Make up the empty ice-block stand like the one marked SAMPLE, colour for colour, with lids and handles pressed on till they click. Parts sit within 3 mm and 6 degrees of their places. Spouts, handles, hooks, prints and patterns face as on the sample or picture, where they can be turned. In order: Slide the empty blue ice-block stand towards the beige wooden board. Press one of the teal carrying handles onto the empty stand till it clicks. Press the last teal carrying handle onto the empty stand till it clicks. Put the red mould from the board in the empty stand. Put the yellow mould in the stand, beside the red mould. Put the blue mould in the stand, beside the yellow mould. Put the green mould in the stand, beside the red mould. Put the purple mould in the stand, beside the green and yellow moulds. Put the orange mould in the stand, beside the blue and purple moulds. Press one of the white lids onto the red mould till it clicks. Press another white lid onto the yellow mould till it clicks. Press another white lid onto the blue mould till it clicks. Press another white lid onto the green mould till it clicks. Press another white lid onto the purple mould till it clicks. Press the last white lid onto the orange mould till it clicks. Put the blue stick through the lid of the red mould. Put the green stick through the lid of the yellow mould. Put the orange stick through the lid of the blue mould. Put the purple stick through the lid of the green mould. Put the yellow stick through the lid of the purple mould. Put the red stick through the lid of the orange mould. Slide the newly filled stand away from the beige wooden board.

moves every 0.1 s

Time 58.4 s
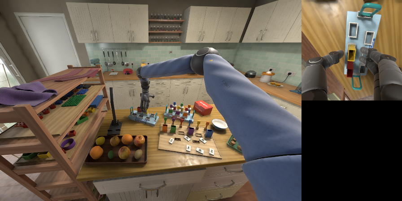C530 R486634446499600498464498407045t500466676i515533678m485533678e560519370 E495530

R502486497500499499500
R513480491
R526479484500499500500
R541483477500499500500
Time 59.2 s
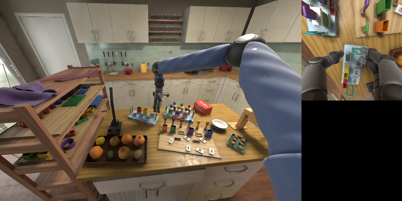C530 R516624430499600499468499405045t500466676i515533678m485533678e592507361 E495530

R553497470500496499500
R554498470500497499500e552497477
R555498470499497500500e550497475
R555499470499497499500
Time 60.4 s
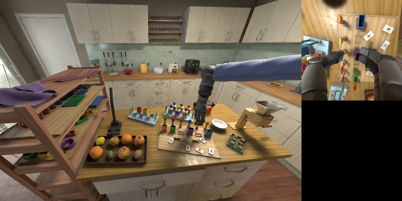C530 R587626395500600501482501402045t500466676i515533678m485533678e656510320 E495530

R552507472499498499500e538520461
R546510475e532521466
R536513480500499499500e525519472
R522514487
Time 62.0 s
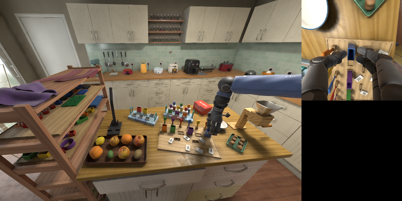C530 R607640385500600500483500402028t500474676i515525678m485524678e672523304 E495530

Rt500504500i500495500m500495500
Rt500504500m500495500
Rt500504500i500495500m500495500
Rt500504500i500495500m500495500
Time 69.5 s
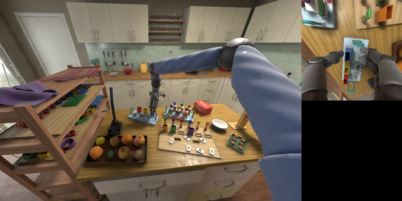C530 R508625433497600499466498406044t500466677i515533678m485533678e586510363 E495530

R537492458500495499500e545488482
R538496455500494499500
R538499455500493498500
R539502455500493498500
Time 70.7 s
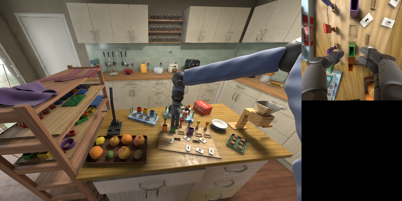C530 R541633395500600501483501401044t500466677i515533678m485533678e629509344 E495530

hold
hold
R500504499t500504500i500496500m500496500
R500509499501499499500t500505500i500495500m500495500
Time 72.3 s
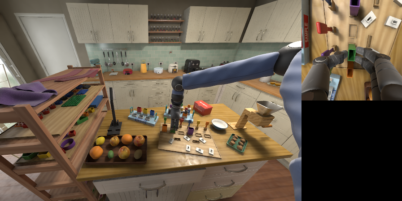C530 R542640395501600501484501401017t500480676i515520678m485519678e628513346 E495530

R499486499t500513495i500492497m500492497
R497473500m500491497
R494462502t500511496
R485456507500501500500e488479498
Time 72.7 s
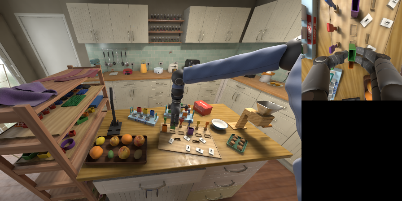C530 R540628396501600501484501401016t500481676i515520677m485519678e628507344 E495530

R474459513e476479505
R460472521499502500500e462486516
R451486526499504500500e453495524
R447495529499505500500e448501527
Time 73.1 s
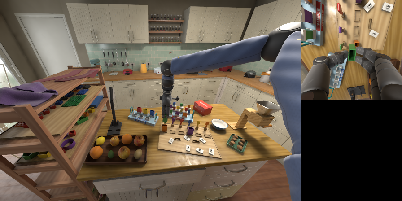C530 R523618406501600500479500402016t500481676i515520677m485519678e613500349 E495530

R446498529500505500500e448504525
R446499528500505500500e447507524
R446498527500505500500e446508522
R446500528500505501500e445510520
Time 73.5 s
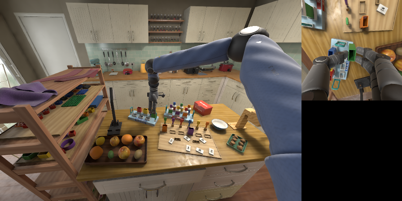C530 R500618418501600498472498404016t500481676i515520677m485519678e590502359 E495530

R446501529501505501500
R447502529501505500500
R446503528501505500500
R446506528501504501500
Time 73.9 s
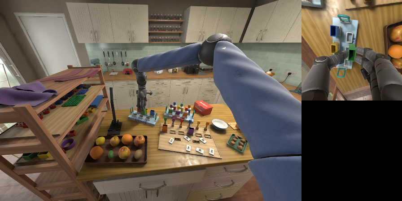C530 R478620430500600497465497406016t500481676i515520677m485519678e565507365 E495530

R448508527501504501500e437519508
R456511524
R464513519501502500500
R478514511
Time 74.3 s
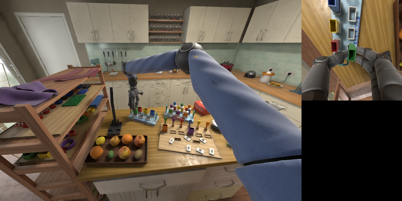C530 R461625440500600496462496408016t500481676i515520677m485519678e541514367 E495530

R490511505
R498506501
hold
hold
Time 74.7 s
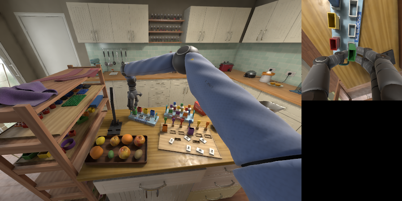C530 R459628441499600497461497408016t500481676i515520677m485519678e538517368 E495530

hold
R499499499
R500500500500499501500
R500502501500499502500
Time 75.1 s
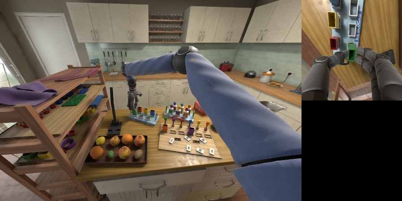C530 R460628441499600497462497407016t500481676i515520677m485519678e538517368 E495530

R500504501
R499504499
R499504498
R499504498
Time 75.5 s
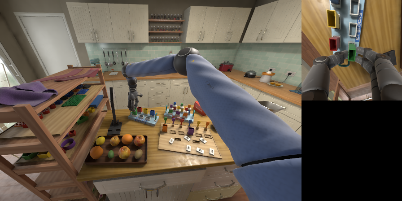C530 R460630442498600497462496407016t500481676i515520677m485519678e539519369 E495530

R499505499
R499505499
R499505499
R499505498
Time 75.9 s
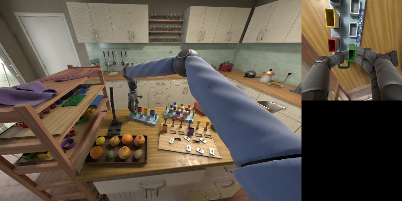C530 R460633442498600497462496407016t500481676i515520677m485519678e539520369 E495530

R499505498
R499504499
R499504499
R499504498
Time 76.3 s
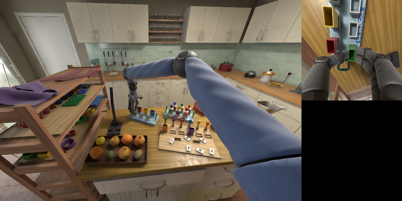C530 R459635442498600497462496407016t500481676i515520677m485519678e539522370 E495530

R499498499
R499498499
hold
hold
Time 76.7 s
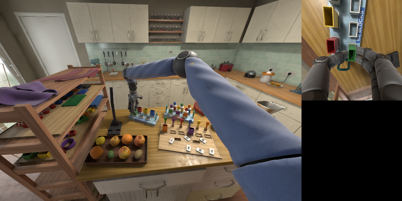C530 R459635442498600497462496407016t500481676i515520677m485519678e539522370 E495530

Rm500490496
hold
Rt500509497i500494498m500492497
Rt500504499i500497499m500497499
R499498498t500499500i500501500m500501500
Rt500498500i500502500m500502500
R499497499t500497500i500503500m500503500
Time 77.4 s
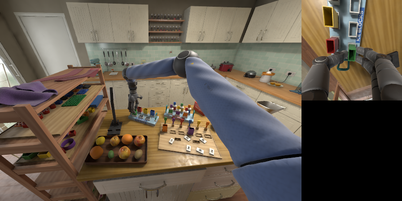C530 R459635442498600497462496407020t500479676i515521677m485521678e539522370 E495530

Rt500496500i500504500m500504500
hold
R500499498t500497500i500502500m500503500
Rt500498500m500502500
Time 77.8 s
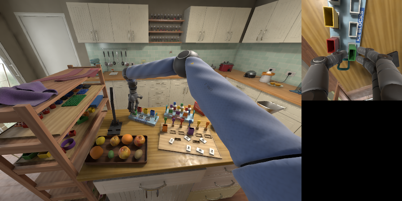C530 R460635442498600497462496407027t500475676i515525677m485524678e539521370 E495530

Rt500497500i500502501m500503500
R499493499t500491500i500508501m500508500
R500487499m500508500
R508483494500499500500
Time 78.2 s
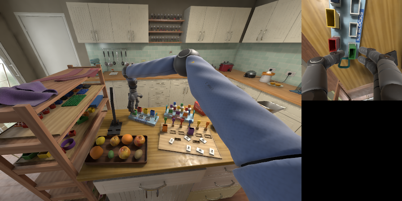C530 R460631441498600497463497407042t500467677i515531678m485531678e540520369 E495530

R521483488
R537486482500499500500
R550489477500498500500
R556493474500497499500e560488494
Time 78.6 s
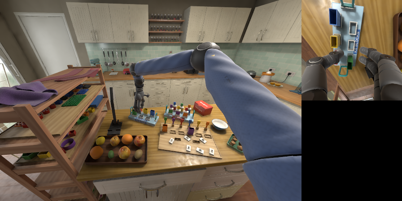C530 R477626434498600498465498406045t500466676i515532678m485533678e558514368 E495530

R558495472500497499500e559488491
R557496471499497499500e558491489
R557497472499497499500e558494487
R558497473499497499500e557494484
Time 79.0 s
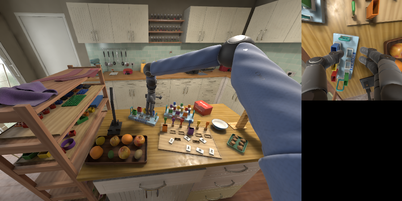C530 R501625423499600499469499405045t500466676i515532678m485533678e585508363 E495530

R558498472499496499500e556496482
R558498472500496499500e555498480
R558499472500496499500e554498477
R558499472500496499500e553499475
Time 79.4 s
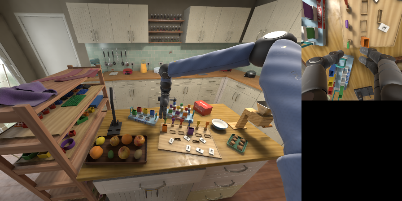C530 R526625411499600500475500403045t500466676i515532678m485533678e609506354 E495530

R558499472499496499500e552502473
R557500472499497499500e551504471
R557501473500497499500e550506469
R557503473500497499500e549507467
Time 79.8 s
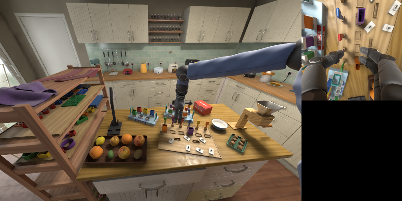C530 R551626400499600501480500402045t500466676i515532678m485533678e632506341 E495530

R557505472500497499500e547510466
R551508475e542513469
R543511479500499499500e535516474
R528513486499499499500e522513484
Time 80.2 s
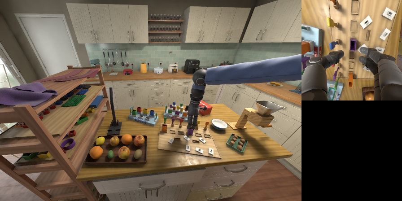C530 R571631391500600501482501402045t500466676i515532678m485533678e650511327 E495530

R514512492
R504507497
hold
R499498498
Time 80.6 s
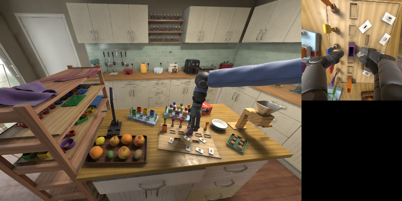C530 R574634390500600500483500402045t500466676i515532678m485533678e653514325 E495530

hold
Rt500502500i500497500m500497500
R499503499501500500500t500505500i500494500m500495500
R499508499m500494500
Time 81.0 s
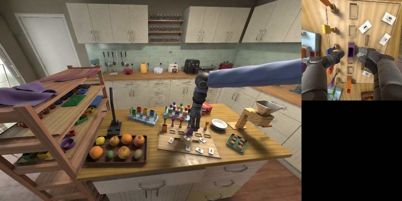C530 R574635390500600501483501402039t500468676i515529678m485530678e653514325 E495530

R499510499t500505500i500494500m500495500
R499510499t500505500i500494500m500495500
R499509499t500505500i500494500m500495500
R499507499t500505500i500494500m500495500
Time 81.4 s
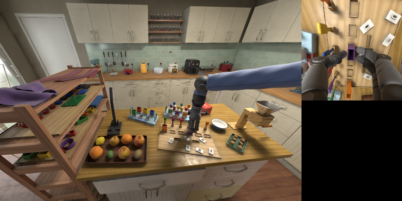C530 R574639390500600501483501402027t500474676i515522678m485524678e653516326 E495530

Rt500505500i500494500m500495500
Rt500505500i500494500m500495500
Rt500505500i500494500m500495500
Rt500499500i500499499m500494500
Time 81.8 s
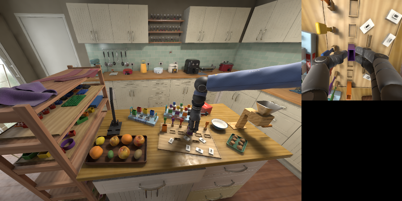C530 R574640390500600501483501402018t500478677i515518679m485520679e653517327 E495530

R499499499t500502499i500497498m500498499
Rt500507497i500494497m500496498
Rt500512496i500491497m500494497
Rt500513495i500490497m500492497
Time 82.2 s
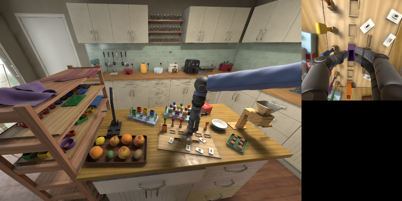C530 R574640390500600501483501402017t500479676i515517678m485518678e653517327 E495530

Rt500512496
hold
hold
R499492499
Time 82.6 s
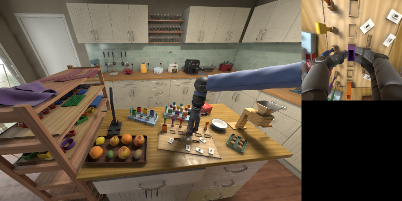C530 R574640390500600501483501402016t500479676i515517678m485518678e653517327 E495530

R498484499
R495472500e498487496
R489463503e492481499
R475459510500501500500e481479509
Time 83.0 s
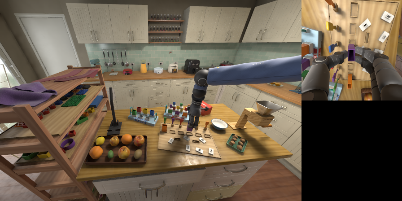C530 R571628391500600501483501402016t500479676i515517678m485518678e652512325 E495530

R461461517500502499500e470478519
R451469522500503499500e459480528
R446477524499503500500e456484530
R445484524499504500500e454489531
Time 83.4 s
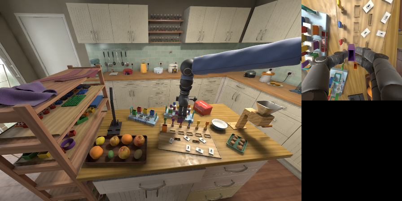C530 R551616401501600500479500402016t500479676i515517678m485518678e636502335 E495530

R445488524500504500500e453493531
R444491524500504501500e452497530
R443493524500504501500e450499529
R443496524500504500500e448502528
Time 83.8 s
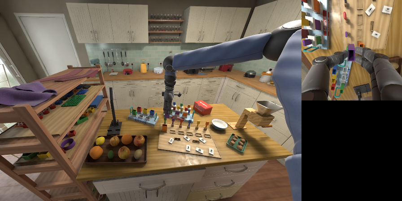C530 R527613411500600499472499404016t500479676i515517678m485518678e614499348 E495530

R442497524500504500500e447504526
R443498524500504501500e447506524
R443498524501504501500e446507522
R444500524501504500500e444509520
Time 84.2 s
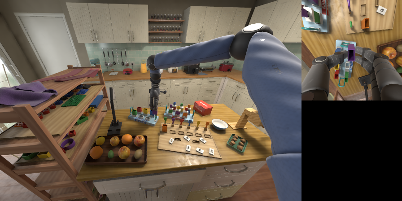C530 R503613422500600498467498406016t500479676i515517678m485518678e591500358 E495530

R444504524501504500500e442512519
R444508524500504501500e442516517
R447515523501503501500
R458523518
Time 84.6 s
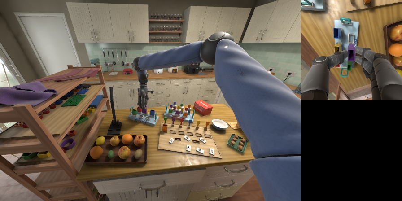C530 R481618432500600497462497407016t500479676i515517678m485518678e566505365 E495530

R471527512501501500500
R485523505
R495516501
R499508499
